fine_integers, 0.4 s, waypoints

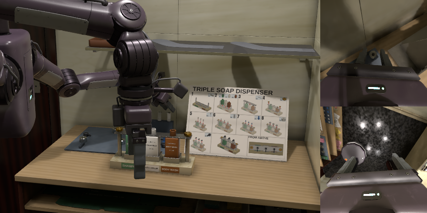R 390 -469 368, 0 0 -100, 0 -100 0, 110. L 659 659 140, 59 38 -71, 55 -84 0, 39. Base. Camera 304 -1304 721, 15 95 -28, 99 -16 1
38991,-46863,36806,-31403,-24,52,11000,65928,65861,13965,-26099,-7821,-10686,3918,0,0,0

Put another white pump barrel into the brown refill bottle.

39004,-46871,36808,-31391,-23,53,11000,65882,65959,12662,-26084,-7828,-10703,3918,18,-1,4
